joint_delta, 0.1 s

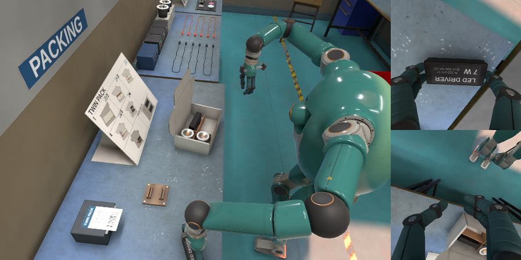R joints 90 73 -61 123 97 -92 -54, 402 -199 154, -1 1 -100, -57 82 1, 30, tips 0 -24 146, 12 23 147, -12 23 146. L joints 71 99 -80 86 -75 62 126, 418 569 32, 1 0 -100, -58 82 0, 110, tips 0 63 147, 12 -64 147, -12 -64 147. Torso joints 444. Base. Camera 355 892 901, 18 -69 -70, -95 -30 5

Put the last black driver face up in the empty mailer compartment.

R500501500500500500500499t500501500i500499500m500500500 L508508507507501514504485t500488502i500509502m500510502 B500500500
